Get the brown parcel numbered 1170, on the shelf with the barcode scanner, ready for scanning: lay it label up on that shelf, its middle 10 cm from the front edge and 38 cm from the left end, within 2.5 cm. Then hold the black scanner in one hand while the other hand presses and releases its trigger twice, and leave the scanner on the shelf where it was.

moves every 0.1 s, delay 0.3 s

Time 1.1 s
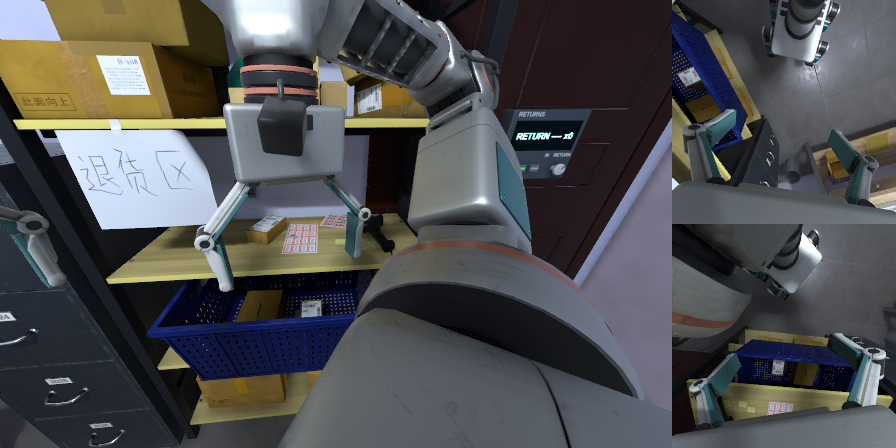C527 R486545308498600500407498464144e551494360 L420539276500600500452500412144e400493197

R484510533500522507500e508521511
R485510533500523507500e508521511
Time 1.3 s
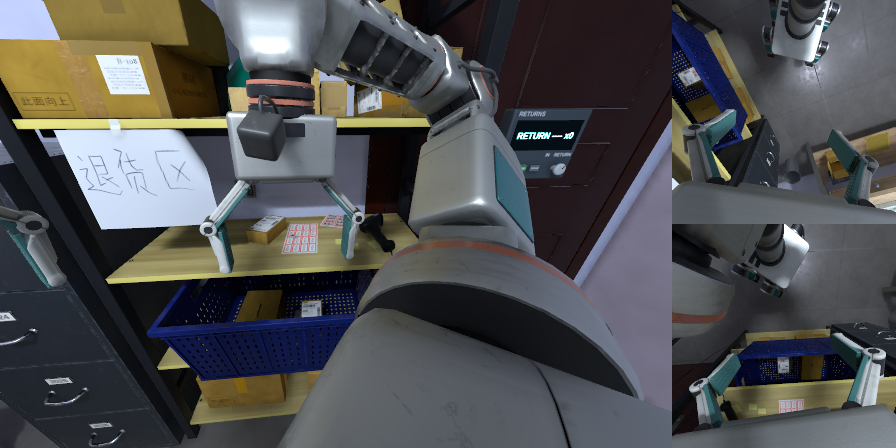C527 R484546312496600500403496474144e553497362 L420539276500600500452500412144e400493197

R485510533500523507500e508522511
R486510533500522507500
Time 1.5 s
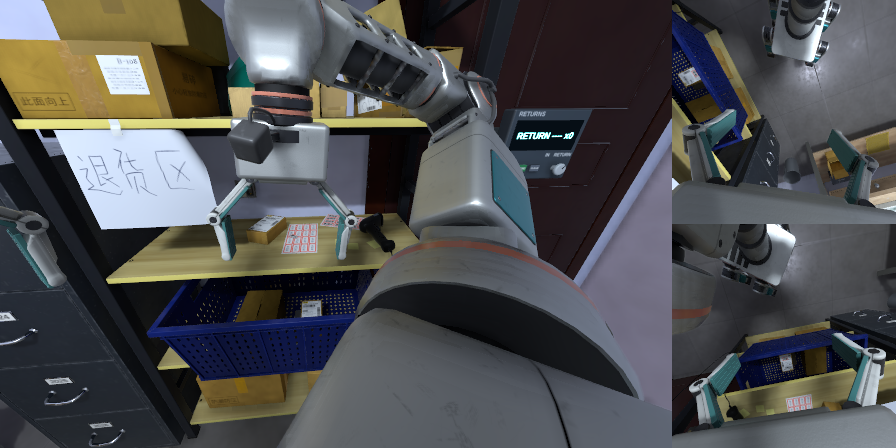C527 R480548319491600500401492491144e555501364 L420539276500600500452500412144e400493197

R485511533500522508500
R485511533499522508500
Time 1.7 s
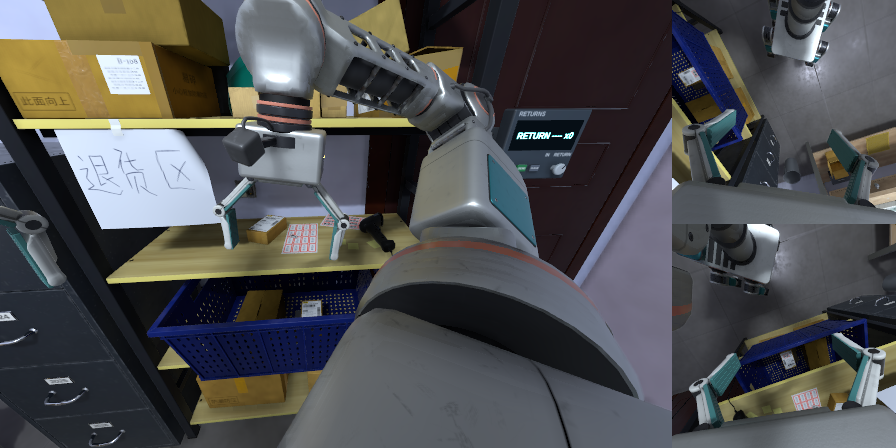C527 R478550325487599501401487505144e556505366 L420539276500600500452500412144e400493197

R486511533499522509500
R486511533499522509500
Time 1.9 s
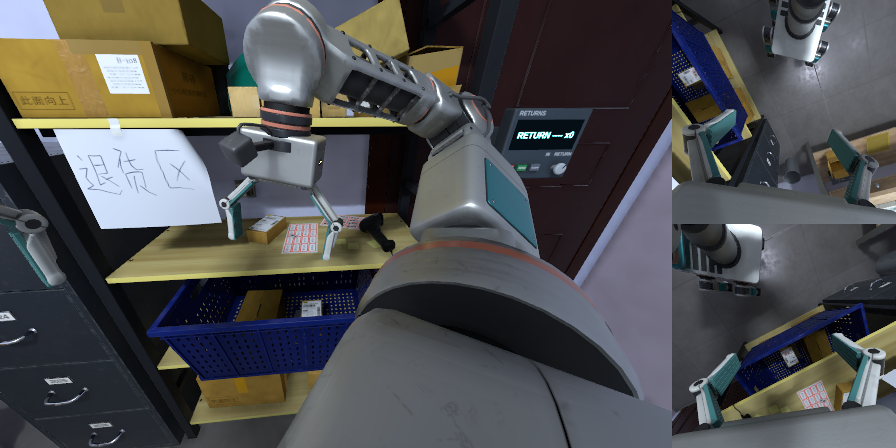C527 R475551330484599503403483518144e557508367 L420538276500600500452500412144e400493197

R486511534499522509500
R486511534498522509500
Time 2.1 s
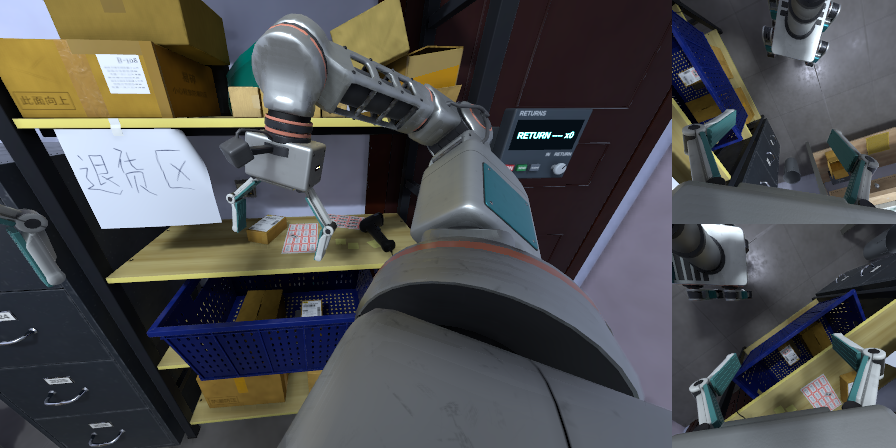C527 R473553336479598504407479531144e559511369 L420538276500600500452500412144e400493197

R486511535498521510500
R486512536497521510500
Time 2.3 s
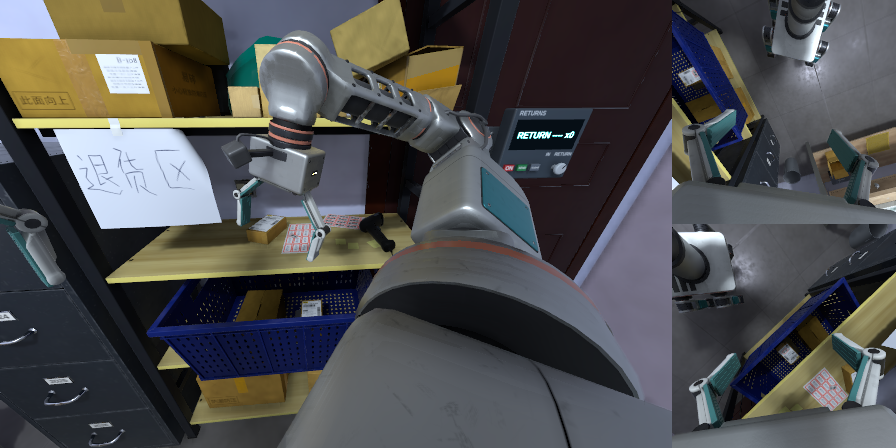C527 R470555342475597506413475543144e560515370 L420538276500600500452500412144e400493197

R485512536497521510500
R485512537497521510500
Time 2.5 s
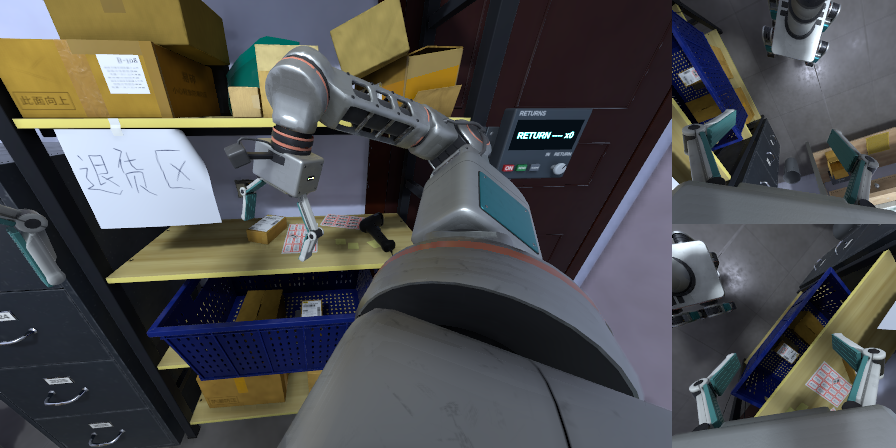C527 R468557348471595508421471554144e562519371 L420538276500600500452500412144e400493197

R485512538497521511500
R485513539497521511500
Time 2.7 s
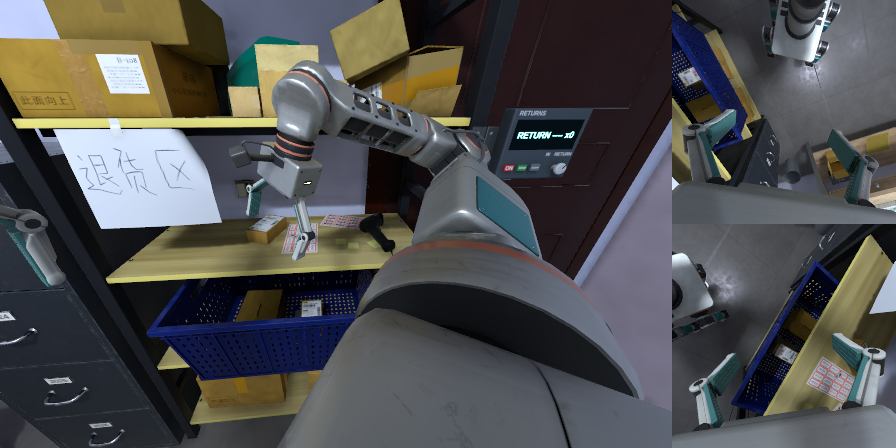C527 R465559354466594510430468564144e563523372 L420538276500600500452500412144e400493197

R485513540496521511500
R484514540496521511495
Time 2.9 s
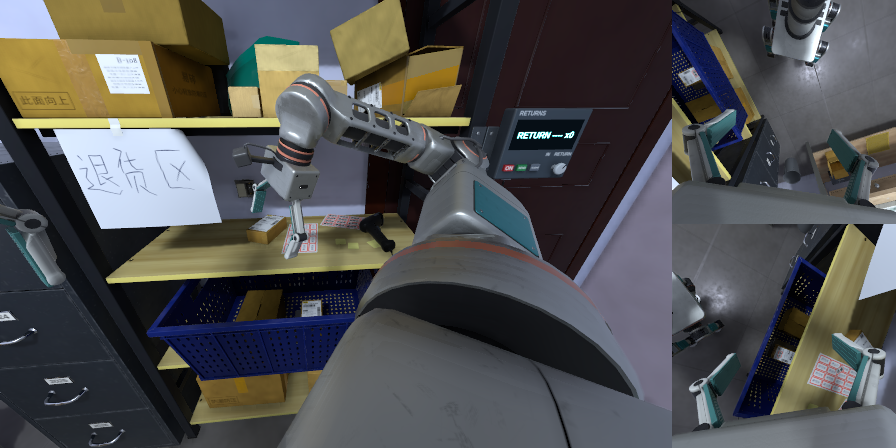C527 R463561359463592512438466571144e564527373 L420538276500600500452500412144e400493197

R484513541496520512500
R484514542496520512486
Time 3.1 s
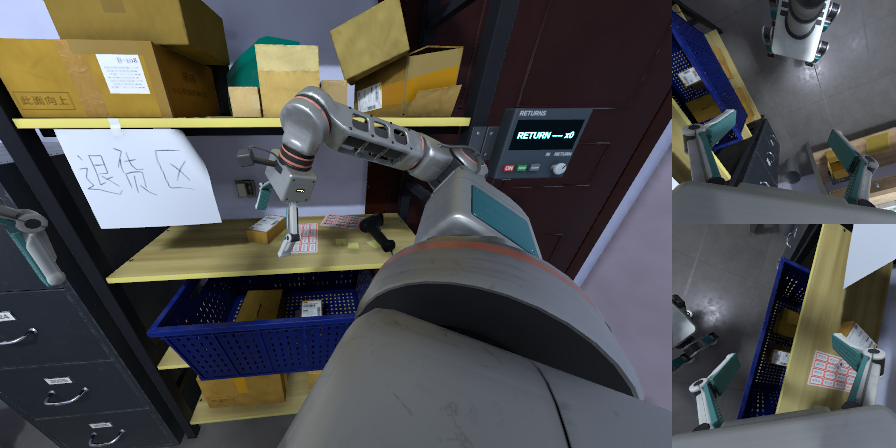C527 R461563366459590515450464579144e565532374 L420538276500600500452500412144e400493197

R484514544496520512500
R483514546495520512491
